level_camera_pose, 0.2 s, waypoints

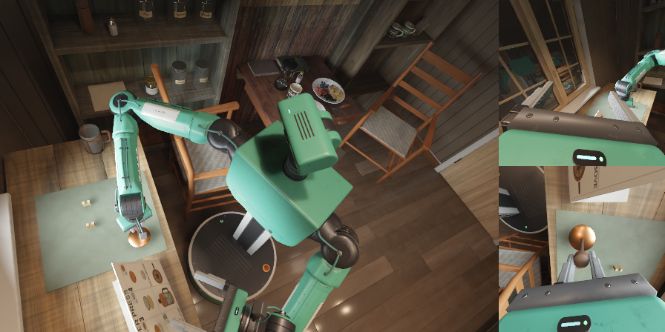R -176 1120 366, -1 100 -1, -76 -2 -65, 28. L 32 696 74, -94 7 34, 34 40 85, 110. Base. Camera 1311, 20 83 52, 97 -24 0
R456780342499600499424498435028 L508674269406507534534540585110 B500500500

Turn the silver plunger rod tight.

R456780342499600499445498417041
